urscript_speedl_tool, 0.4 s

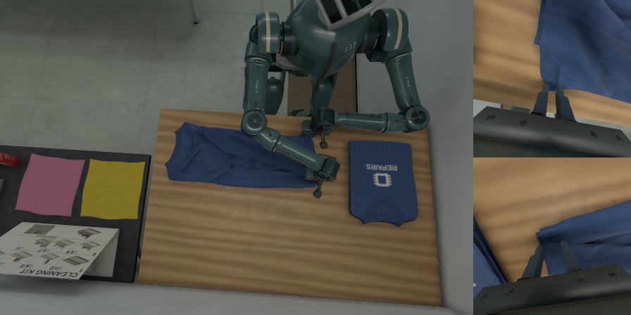R 308 1168 174, 0 100 0, -100 0 7, 34. L 304 1171 361, -2 100 0, -100 -2 6, 16. Base. Camera 2018, -1 98 22, 100 1 0

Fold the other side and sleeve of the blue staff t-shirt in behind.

speedl(in_tool([-0.010, 0.002, 0.030, 0.00, 0.00, 0.00]), a=5) # right
rq_move(166) # right
speedl(in_tool([0.012, 0.007, 0.033, 0.00, 0.00, -0.01]), a=5) # left
rq_move(172) # left
set_base([0.000, 0.000, 0.000])
